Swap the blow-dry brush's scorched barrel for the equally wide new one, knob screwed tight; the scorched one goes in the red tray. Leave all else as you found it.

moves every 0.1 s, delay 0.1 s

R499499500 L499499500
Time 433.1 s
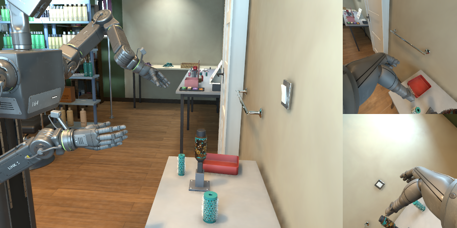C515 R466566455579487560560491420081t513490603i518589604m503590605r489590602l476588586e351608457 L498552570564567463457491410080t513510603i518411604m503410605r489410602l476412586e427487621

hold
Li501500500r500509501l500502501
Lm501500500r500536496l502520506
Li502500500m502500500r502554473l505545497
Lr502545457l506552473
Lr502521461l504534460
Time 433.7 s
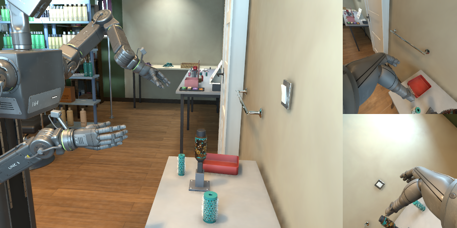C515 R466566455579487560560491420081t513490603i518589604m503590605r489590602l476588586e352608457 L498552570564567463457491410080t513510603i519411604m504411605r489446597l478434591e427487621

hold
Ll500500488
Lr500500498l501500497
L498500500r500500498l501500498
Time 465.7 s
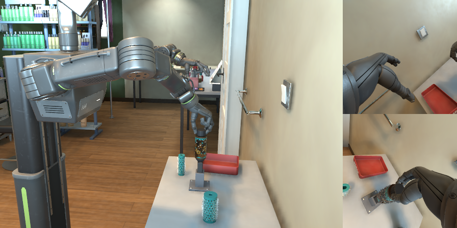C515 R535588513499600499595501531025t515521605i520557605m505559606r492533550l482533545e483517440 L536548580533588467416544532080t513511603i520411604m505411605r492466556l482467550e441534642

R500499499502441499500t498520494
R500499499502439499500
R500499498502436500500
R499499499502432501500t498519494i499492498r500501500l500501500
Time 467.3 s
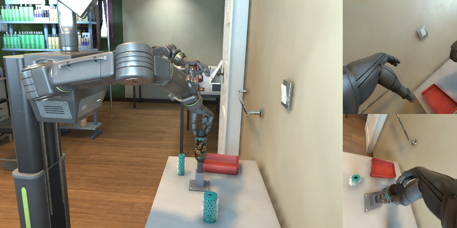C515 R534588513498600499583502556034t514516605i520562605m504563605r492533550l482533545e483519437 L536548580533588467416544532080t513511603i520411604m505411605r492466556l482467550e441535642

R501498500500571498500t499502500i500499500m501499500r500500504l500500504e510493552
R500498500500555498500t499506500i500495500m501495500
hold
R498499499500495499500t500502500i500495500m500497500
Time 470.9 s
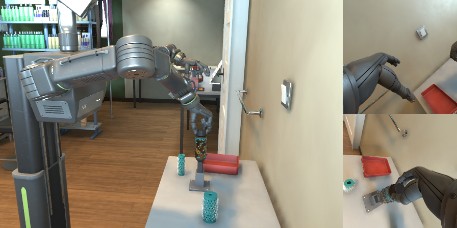C515 R534588513499600498585502552024t515522604i520557605m505560605r492534553l482533548e483516439 L536548580533588467416544532080t513511603i520411604m505411605r492466556l482467550e441534642

R501498499502441499500i499492498r500500498l501501498
R500498499502439500500
R499498498502435501500t498519494r500500498l500501498
R498498499503438501500t498513497i499495499m500493498l500500499
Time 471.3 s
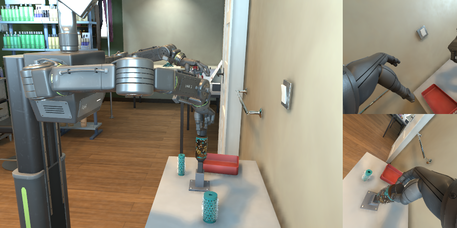C515 R535588513500600498533502594024t515522604i520556605m505560605r492534550l483534545e483530434 L536548580533588467416544532080t513511603i520411604m505411605r492466556l482467550e441534642

R497498500503458501500t500503500i500499500m500498500r500500501l500499500
R497498501502487500500t500499500i500501500m500501500l500500501
R498499500500522500500t500499500i500501500m500501500r500500501l500500501e497491486
R499499499499548500500t500499500i500502500m500502500
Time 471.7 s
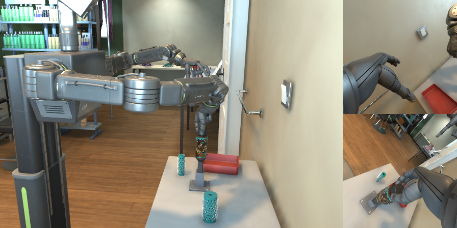C515 R535587513500600500481500598026t516520605i520557605m505560605r492534550l482533545e486539442 L537548580533588467416544532080t513511603i520411604m505411605r492466556l482467550e441534642

R498499499500560500500t500499500i500503500m500503500
R498499500501562499500t500498500i500503500m500503500e492450487
R498499500502560499500m500502499
R498499500502558500500i500502500m500500499e498460511
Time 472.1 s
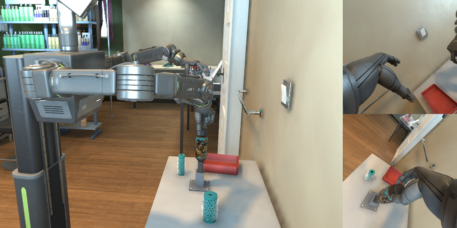C515 R535587513500600498540502592031t515518605i521560605m505564605r492534551l482533545e483529434 L536548580533588467416544532080t513511603i520411604m505411605r492466556l482467550e441535642

R498499500502559500500i500501500m500498500
R499498500501563499500r500500502l500500501
R500498500501568499500t499499500l500499502e509493537
R501498500500571498500t498499500i500501500e510493550
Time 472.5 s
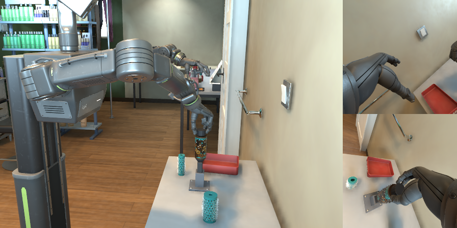C515 R535588513498600499589502546033t515517605i521562605m505563605r492534551l482533546e483517438 L536548580533588467416544532080t513511603i520411604m505411605r492466556l482467550e441534642

R501498500500563498500t498505500i499496500m501496500r499500504l500500504
R499498500499541498500i499495500m501495500l500500503e505497535
Rt499505500m500495500
Rt501504499i500499500m500498499
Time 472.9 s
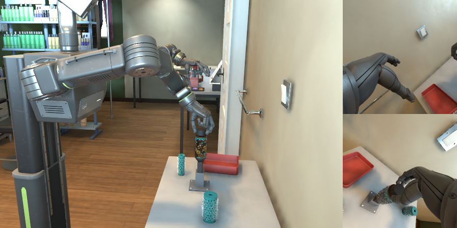C515 R535587514500600500597500477029t512518605i520559605m506561606r491534555l482533550e486516452 L537548580533588467416544532080t513511603i520411604m505411605r492466556l482467550e441534642

R498499498500501500500t502512497i500496499m499494498r500500498l500500499
Rt503520494i499493498m499491496l501500498
Rt503521493i499491497m499489496r500500497
Rt503521494i499490498m500488496l501501498
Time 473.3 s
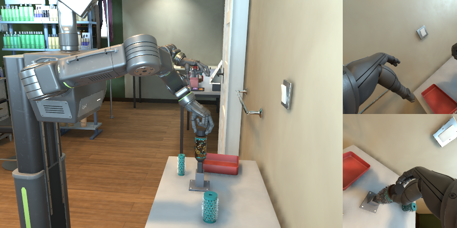C515 R535587513500600500596500472027t512520604i520559605m505561605r491534554l482533549e486515454 L536548580533588467416544532080t513511603i520411604m505411605r492466556l482467550e441534642

R499499499500498500500t502520494i499490498r500500498l501500498
R499499499500481501500m500488496r500500498
R498499499500459501500r500500498l500500498e495499470
R498499499500440501500
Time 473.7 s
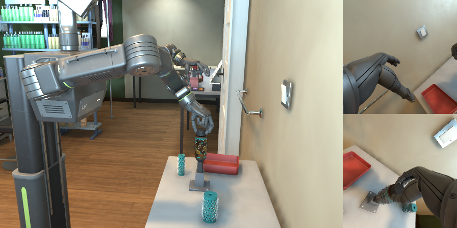C515 R535587513500600500597500477025t514521604i520557605m505560605r491534552l483533547e486515452 L537548580533588467416544532080t513511603i520411604m505411605r492466556l482467550e441534642

R497499498501432500500r500500498l500500498e491503459
R497499498501432500500
R498499498501436499500t499520494r500501498l500501498
R500498499501440499500
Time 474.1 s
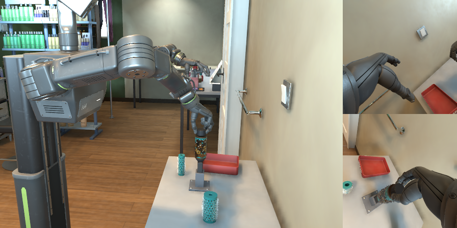C515 R535588513499600499588502547025t515521604i520557605m504559605r492534550l482533545e483516439 L536548580533588467416544532080t513511603i520411604m505411605r492466556l482467550e441534642

R501498499502440499500
R500499499502438500500
R499499498502434501500t498520494r500501499l500501499
R498499499502435501500t498515496i499494499m500492498
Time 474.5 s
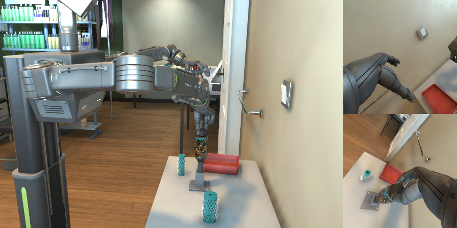C515 R535587513500600498537502593025t515521604i520557605m504559605r492535548l482534543e483529434 L536548580533588467416544532080t513511603i520411604m505411605r492466556l482467550e441534642

R497498500502453501500t499505499i500498499m500497499l501500500
R497499501502480500500t500499500i500501500m500501500r500499501l500499501
R498499500500516499500t500499500i500501500e496494487
R498499499499544499500t500499500i500502500m500502500
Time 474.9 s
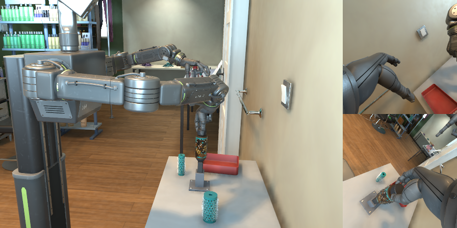C515 R535587513500600500482500598026t515520605i521557605m504560605r492535548l482535543e486539442 L537548580533588467416544532080t513511603i520411604m505411605r492466556l482467550e441534642

R498499498500559500500t500498500i500503500m500503500e490466470
R498499499501561500500t501497500i500504500m500503500
R498499501502559499500t500498500
R497499501501558500500m500499500r500500501l501500501e497457509
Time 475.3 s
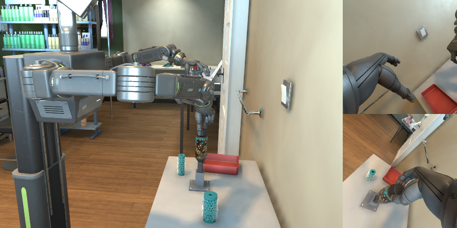C515 R535587513500600498537502593032t515517605i521561605m504563605r492534549l481534544e483529434 L536548580533588467416544532080t513511603i520411604m505411605r492466556l482467550e441534642

R497499501502559500500t499499500r500500503
R499498500501563499500t498499500i499500500m501499500l501499504
R501498500501567498500t498500500
R501498500500571498500r500500502e510494547
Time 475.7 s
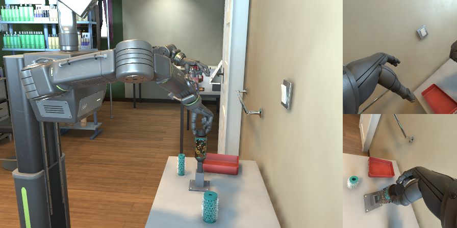C515 R534588513499600499582502557034t515516605i521562605m504563605r492534550l482534545e483518438 L536548580533588467416544532080t513511603i520411604m505411605r492466556l482467550e441534642

R501498500500567498500t499504500i500497500m500497500r500500504l500500503e508493550
R500498500500546498500t500505500i500495500m500495500
R499498499500517499500t500505500i500495500m500495500
R498499498500481500500t500502500i500499500m500499500
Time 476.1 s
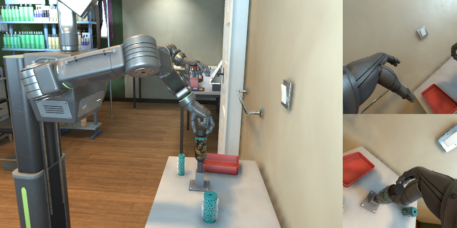C515 R535587514500600500598500478030t513518605i520560605m505561606r492534555l482533549e486515452 L537548580533588467416544532080t513511603i520411604m505411605r492466556l482467550e441534642

R498499498500454501500t501510498i500497499m500496498r500500499l500500499e494500467
R498499498500437500500t501518495i499493498m500493497r500500497l500500498
R497499498500431500500t501522493i499491497m500491496l501500498e491504461
R497499499500433500500t501520494i499490498m500491497l501500498
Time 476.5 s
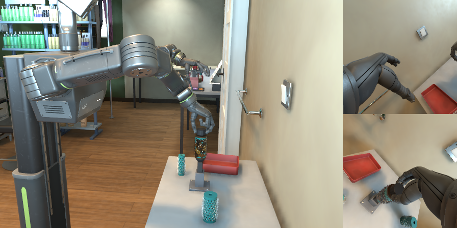C515 R535587513499600500599501514027t513520605i520559605m505560605r492534554l482533549e484515444 L536548580533588467416544532080t513511603i520411604m505411605r492466556l482467550e441535642

R499498499501438499500t500520494i499489497m500490497r500500498l501500498
R500498500502440499500r500500498
R501498499502440499500r500500498l500500498
R500498498502437500500
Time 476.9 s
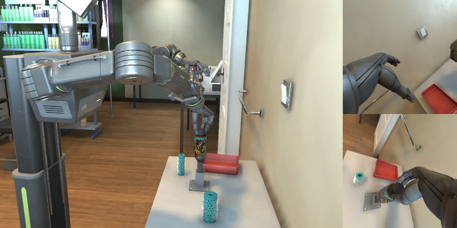C515 R535587513499600498563502578026t513521604i520559605m505559605r492534551l483533547e482521435 L536548580533588467416544532080t513511603i520411604m505411605r492466556l482467550e441534642

R499499498502433500500r500500498l500500498
R497498500502439500500t500513497i499494499m500494498r500500499l500500499
R497498501502460500500t500502500i500499500m500499500r500500501l500500501
R497499501501490500500t500499500i500501500m500501500
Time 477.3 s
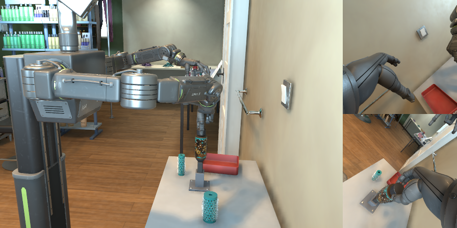C515 R535587513500600499495501600026t513520604i520559605m505559605r492534550l482533545e485537439 L537548580533588467416544532080t513511603i520411604m505411605r492466556l482467550e441534642

R498499499500525500500t500499500i500501500m500502500r500500501e495489482
R499499498499550500500t499499500i500502500m500502500
R499499498499560499500t500498500i500503500m500503500
R498499500501561499500m500501500
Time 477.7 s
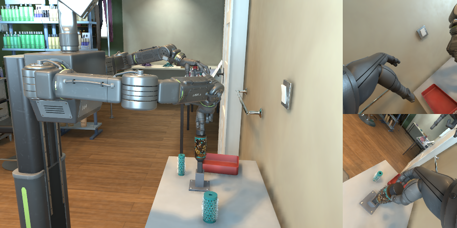C515 R535587513500600499506501600031t513518605i521561605m505561605r492534551l482533546e485536437 L536548580533588467416544532080t513511603i520411604m505411605r492466556l482467550e441535642

R497499501502559499500i500501500
R497499501502558500500t500499500r500500501l500500501e498462511
R498498501501559500500r500500502
R500498500501564499500r500500503l500500501
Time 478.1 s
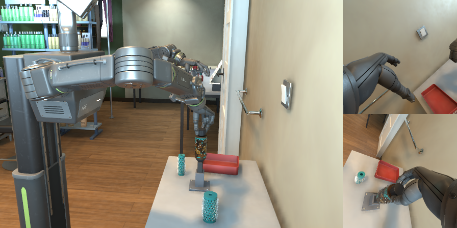C515 R535587513499600499569501573034t513516605i521563605m505562605r492534551l482533546e482520435 L536548580533588467416544532080t513511603i520411604m505411605r492466556l482467550e441535642

R501498499501569498500i499500500r500500502l500500501
R501498500501572498500m500501500r500500502l500500501e510494549
R500498500500562498500t499506500i499495500m500495500r500500502l500500503
hold
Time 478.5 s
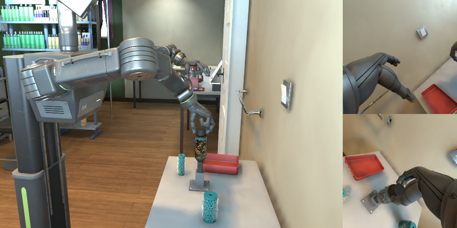C515 R535587513499600500599501515034t513516605i520562605m505562605r492534554l482533547e485517445 L536548580533588467416544532080t513511603i520411604m505411605r492466556l482467550e441535642

R498499499499506500500t500506500i500495500m500495500e501499508
R498499498500472500500t501504499i500499500m500498499
R498499497500447500500t502512497i500496499m500494498r500500498l501500499e493499463
R498499497500434500500t501519494i499493498m500491497l501500498
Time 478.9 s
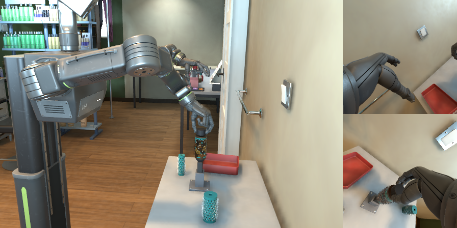C515 R535587514500600500599500484027t513519605i520558605m505560606r492534555l482533550e485515450 L537548580533588467416544532080t513511603i520411604m505411605r492466556l482467550e441534642

R497499498500431500500t500521493i499491497m500489496r500500497
R498499499501435500500i499490497m499488496l501500498
R499498500501439500500r500500498l500500498
R501498500501440499500i499491498r500500498l500500498e501548483
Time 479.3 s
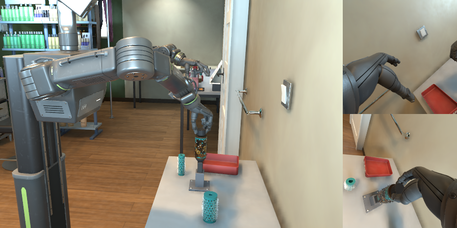C515 R534587513499600499582502557024t514522604i520557605m505560605r492534553l483533548e483517437 L536548580533588467416544532080t513511603i520411604m505411605r492466556l482467550e441534642

R501498499502438500500t499520494r500500498l500500498
R500499498502434500500
R498499498502431501500t499518495i499492498m500490497r500500498l500500499e512541534
R497499499503445501500t499508498i500496499m500495499r500500499
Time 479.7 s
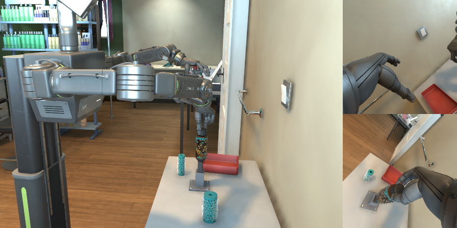C515 R535587513500600498526502597024t514522604i520557605m504559605r492534550l482533546e484533435 L536548580533588467416544532080t513511603i520411604m505411605r492466556l482467550e441535642

R497498500502469501500t500499500i500501500m500501500r500500501l500500501
R498499500501505500500e498495495
R499499499499537499500t500499500i500502500m500502500
R499499498499558499500t500499500i500503500m500502500
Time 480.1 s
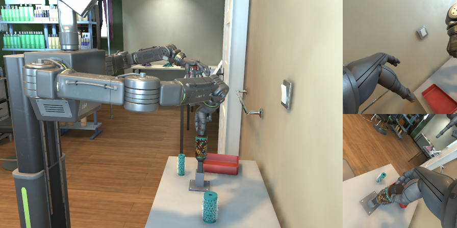C515 R535587513500600500482500598027t515519605i520558605m504560605r492533551l482533546e486539442 L537548580533588467416544532080t513511603i520411604m505411605r492466556l482467550e441534642

R498498500501565499500t500497500i500503500m500503500e490448480
R497498501502564499500t500498500i500503500e492435500
R497499501502560500500e494442512
R497499500502557500500t500499500i499500500m500499500e499467517
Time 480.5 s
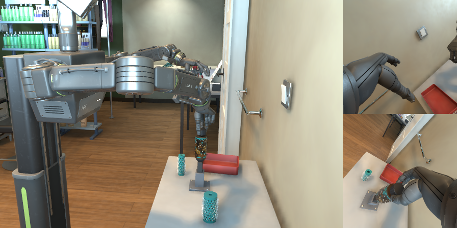C515 R535587513500600498550502587033t514517605i520561605m504563605r492534551l482533546e483523435 L536548579533588467416544532080t513511603i520411604m505411605r492466556l482467550e441534642

R499499500502560500500i499500500r500500501l500500501
R501498499501566499500t499499500r500500502
R501497500501570498500i500501500m501500500r499500503l500500501e509496543
R500497500500570498500t498503500i501499500m501498500r499500504l500500503e508494553
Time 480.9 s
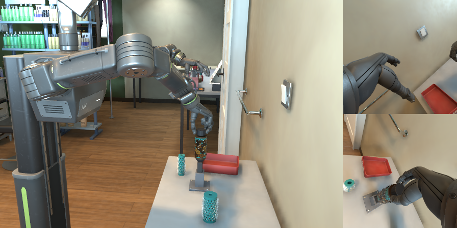C515 R535588513498600499594502535034t514516605i519562605m504563605r492533552l482533547e483514441 L536548580533588467416544532080t513511603i520411604m505411605r492466556l482467550e441534642

R499498501500550498500t499505500i501496500m501495500
Rt499505500
R499499499t500502500i500496500m500499500
Rt501504499i499500500m500497499
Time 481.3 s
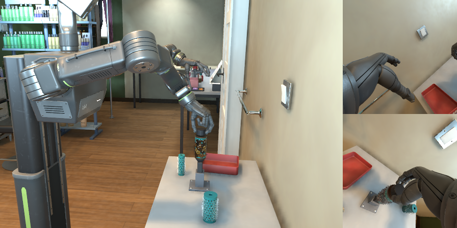C515 R535587514500600500597500474029t512518605i520559605m505561606r491533556l482533550e485513454 L537548580533588467416544532080t513511603i520411604m505411605r492466556l482467550e441535642

Rt502513497i499497499m500494498r500500498l500500499
Rt503520494i499493498m499490496l501500498
Rt503522494i499491498m499489496r500500497
Ri499491498m499488496l501500498
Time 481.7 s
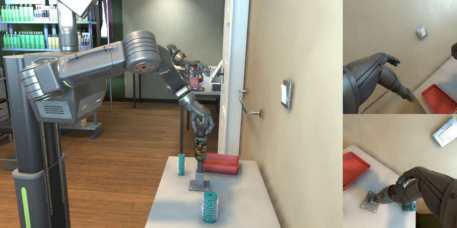C515 R535587513500600500596500472027t512520604i520559605m506560605r491533555l482533549e485513455 L536548580533588467416544532080t513511603i520411604m505411605r492466556l482467550e441535642

R498499499500490500500t502520494r500500498l501500498
R498499499500471500500r500500498e497498479
R498499499500452500500r500500498l500500498
R498499498500441500500
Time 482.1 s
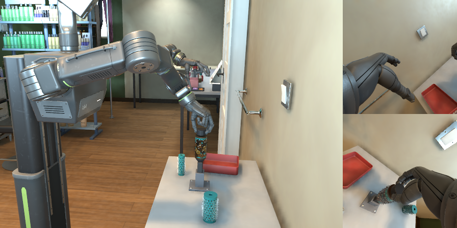C515 R535587514500600500598500478025t513521604i520558605m505560605r491533552l483533547e485513452 L537548580533588467416544532080t513511603i520411604m505411605r492466556l482467550e441535642

R498499498500438500500t499519494r500500498l500500498e493515456
R498499498501439500500
R499499499501440500500t498519494r500501498l500501498
R499498499501441500500
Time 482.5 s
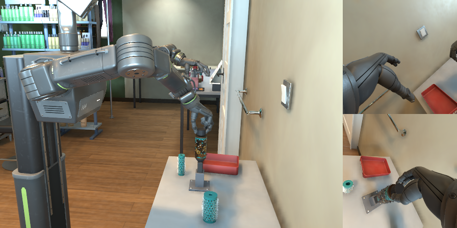C515 R535587513499600499591501542025t515522604i520558605m504559605r492533550l482533545e483516439 L536548580533588467416544532080t513511603i520411604m505411605r492466556l482467550e441534642

R500498499502441499500
R500498499502440500500t497519494m501489496r500501499l500501499
R499499498502441500500t498515496i499494499m501492498
R498499499502458500500t499505499i500498500m500497499
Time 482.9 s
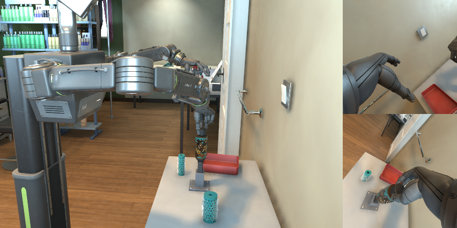C515 R535587513500600498536502593025t514521604i520557605m504560605r492534549l482534543e483529434 L536548580533588467416544532080t513511603i520411604m505411605r492466556l482467550e441535642

R497499500502481500500t501499500i500501500m499500500r500499501l500499501
R498499500501514500500t501499500i500501500m499501500e498490494 Le502500500
R498499499500540500500t500499500i500502500m500502500
R499499499500554500500t500498500i500503500m500503500
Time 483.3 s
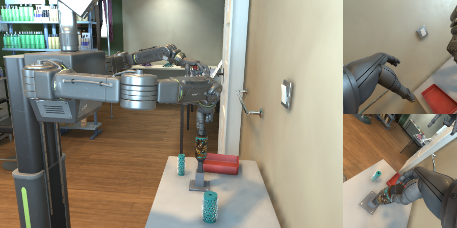C515 R535587513500600500503500600027t514519605i520558605m504560606r492534549l482534543e484536437 L537548580533588467416544532080t513511603i520411604m505411605r492466556l482467550e441535642

R498499500501557499500t500498500i500503500
R498499500501556500500e497457510
R498499501501556500500t500498500i499500500m500499500
R499499500501559500500i499500500r500500501l501500501
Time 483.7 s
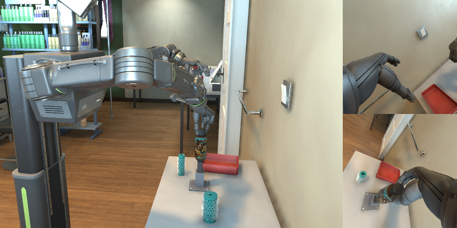C515 R535587513500600499558501581033t514517605i520561605m504563606r492534549l481534544e482520435 L536548580533588467416544532080t513511603i520411604m505411605r492466556l482467550e441535642

R500498500501562499500t499499500i500501500m501499500r500500503l501499502
R501498499500564498500l501499504
R500498500500565498500r500499503e509497547
R499498500500553499500t499505500i500496500m501494500r500500504l500500504e506494544
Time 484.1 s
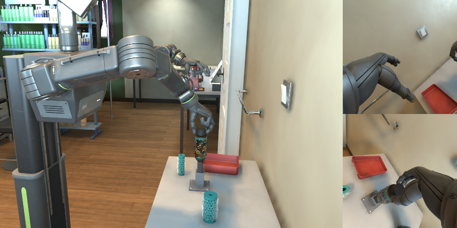C515 R535587513499600500596501527034t514516605i520562605m505563606r492534551l482533545e484516443 L536548580533588467416544532080t513511603i520411604m505411605r492466556l482467550e441535642

hold
R498499499499501500500t500505500i500496500
R498499498499472500500t500502500i500501500m500498499
R498500497500451500500t501509498i500497500m499494498r500500499l500500499e494501465
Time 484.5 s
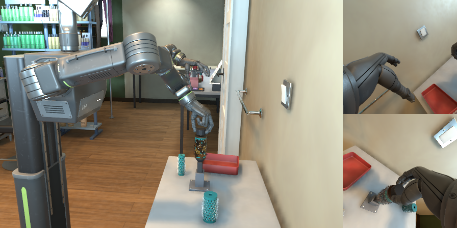C515 R535587514500600500597500475029t512518605i520559605m506560606r492533555l482533550e485514453 L537548580533588467416544532080t513511603i520411604m505411605r492466556l482467550e441535642

R498499498500440500500t501517495i499494498m499491496r500500498l500500498
R498499499501438500500t501522494i499491498m499488496r500500497l501500498
R498499500501438500500t500520494m500488496l501500498
R499498499501440500500t499519494i499492498m500487496r500500498l501500498
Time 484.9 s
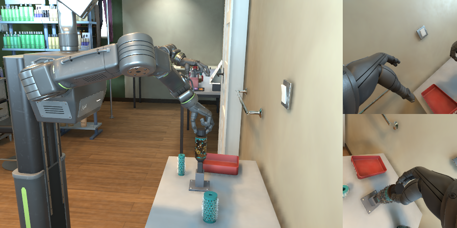C515 R535587513499600499596501527025t514521604i520558605m505559605r492533554l482533549e483515441 L536548580533588467416544532080t513511603i520411604m505411605r492466556l482467550e441535642

R500498499502442499500r500500498
R500498499502443499500r500500498l500500498
R499498499502441500500
R499498499502442500500t498515496i499494499m500491497r500500498e508544515
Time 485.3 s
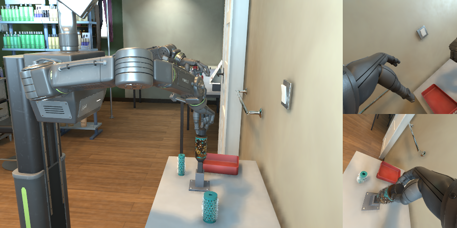C515 R535587513500600498557502582024t514521604i520557605m505559606r492533551l483533546e483524434 L536548580533588467416544532080t513511603i520411604m505411605r492466556l482467550e441535642

R498498499502458500500t499505499i500498500m500497499r500501500
R498498500502482500500t500499500i500501500m500501500r500500501l500500501
R498499500500514500500t500499500i500501500m500501500
R498499499499540500500t500499500i500502500m500502500
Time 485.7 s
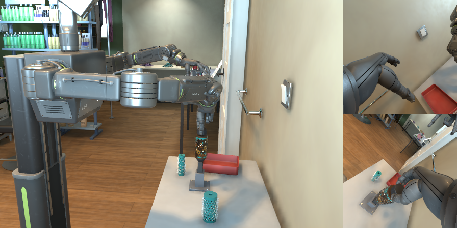C515 R535587513500600500502500600026t514520605i520558605m505560606r492534550l482533545e485535438 L537548580533588467416544532080t513511603i520411604m505411605r492466556l482467550e441535642

R498499499500553499500t500498500i500503500m500502500e493453490
R498499500501557499500t500497500i500503500m500503500
R498499500501556499500e496452512
R498499500501557500500r500500501l500500501
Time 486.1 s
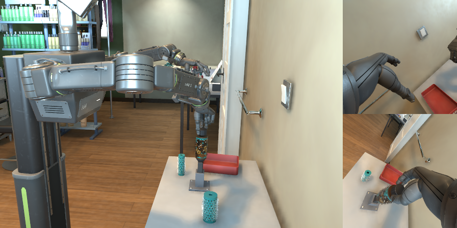C515 R535587513500600498551501586032t514517605i520561605m505563606r492533551l482533546e483523435 L536548580533588467416544532080t513511603i520411604m505411605r492466556l482467550e441534642

R499498500501559500500t499499500m500500499r500500502
R501498499501562499500i500501500l500500502
R501498500501564498500r500500502l500500502
R500498500500565498500t499500500m500499500e508496547
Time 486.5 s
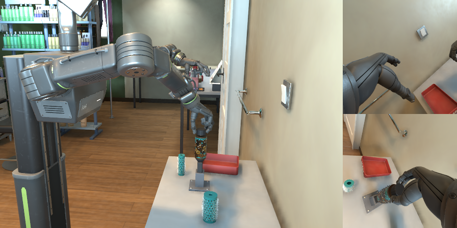C515 R535587513498600499593502536034t514516605i520562605m505564605r492533553l482533547e483514441 L537548580533588467416544532080t513511603i520411604m505411605r492466556l482467550e441535642

R499498500500553499500t499505500i500496500m500495500r500501502l500500502e506495545
hold
R498499499500504500500t500505500i500496500m500495500
R498499498500478500500t500501500i500501500m500499500
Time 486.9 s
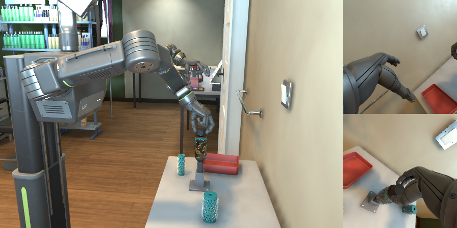C515 R535587514500600500597500475029t512518605i520560605m505561605r492534555l482533550e485512454 L537548580533588467416544532080t513511603i520411604m505411605r492466556l482467550e441535642

R498499498500461500500t501509498i500497499m500496498r500500499l500500499e496500473
R498499498500452500500t501517495i499493498m500493497r500500497l501500498
R498499499500449499500t501521494i499491498m500490497e495511464
R498498499500449499500t500519494m500490497l501500498
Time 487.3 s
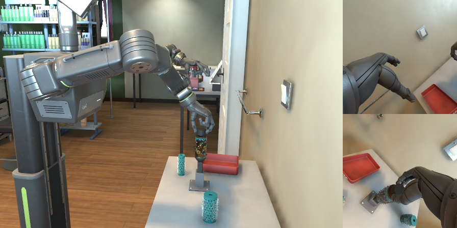C515 R535587513499600500600501508026t514521604i520558605m505560605r492534554l482533549e484512447 L536548580533588467416544532080t513511603i520411604m505411605r492466556l482467550e441535642

R499498499501449500500t500519494i499491498m500489496r499500498l501500498
R499498499501449500500m500488496r499500498
R499498499501449500500r500500498l500500498
R500498499501449500500r500500498l500500498
